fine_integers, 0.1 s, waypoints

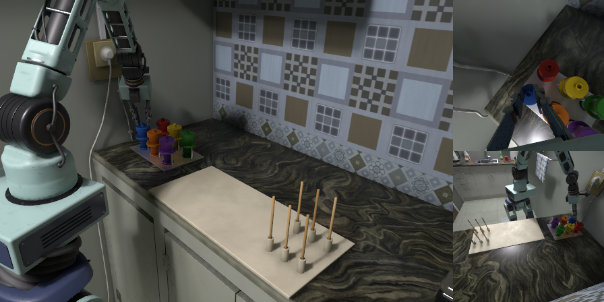R 570 189 121, 37 22 -90, 51 -86 0, 26. Base. Camera -378 -642 560, 81 41 -42, 46 -89 2
57036,18878,12078,-28503,-7746,-6517,2572,0,0,0

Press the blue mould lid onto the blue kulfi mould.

57036,18878,16078,-28484,-7644,-6410,2657,64,15,0
